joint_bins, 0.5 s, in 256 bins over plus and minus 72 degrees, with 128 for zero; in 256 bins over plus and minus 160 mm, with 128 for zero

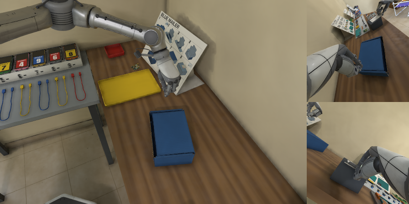R joints -13 66 -50 109 -84 -56 137, 429 -359 74, 75 -1 -66, 66 -1 75, 0, tips 20 48 119, 19 64 123, 7 47 77, -10 43 69. L joints 78 41 -81 71 119 -52 -52, 730 103 178, 0 1 -100, -10 100 1, 0, tips 19 -51 131, 25 -58 136, 5 -41 128, -11 -47 60. Torso joints 788. Base. Camera 372 -407 795, 34 59 -74, 86 -50 -1

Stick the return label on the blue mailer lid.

129 133 129 135 135 128 123 0 128 129 128 129 126 126 128 128 123 128 128 124 128 128 128 128 128 128 128 0 128 128 128 128 128 128 128 128 128 128 128 128 127 128 128 128
